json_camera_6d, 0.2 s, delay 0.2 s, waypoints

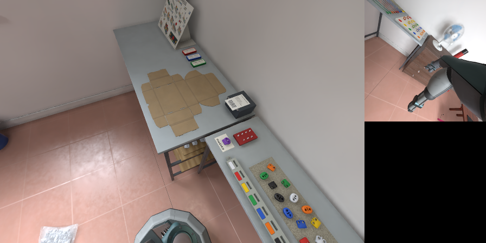R 160 996 -59, 0 53 85, 27 82 -51, 96, tips 15 -12 123, 21 106 124, 4 106 125. Base. Head 130 58. Camera 719, 0 -53 -85
{"arm": {"position": [0.160, 0.996, -0.059], "rotation": [0.963, -0.226, 0.145, 0.268, 0.817, -0.510], "gripper": 0.096, "thumb": [0.015, -0.012, 0.123], "index": [0.021, 0.106, 0.124], "middle": [0.004, 0.106, 0.125]}, "base": [0.000, 0.000, 0.000], "head": [2.268, 1.012]}

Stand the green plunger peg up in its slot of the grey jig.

{"arm": {"position": [0.160, 0.996, -0.059], "rotation": [0.964, -0.224, 0.145, 0.267, 0.817, -0.511], "gripper": 0.096, "thumb": [0.015, -0.012, 0.123], "index": [0.021, 0.106, 0.124], "middle": [0.004, 0.106, 0.125]}, "base": [-0.044, -0.005, 0.252], "head": [2.267, 1.012]}
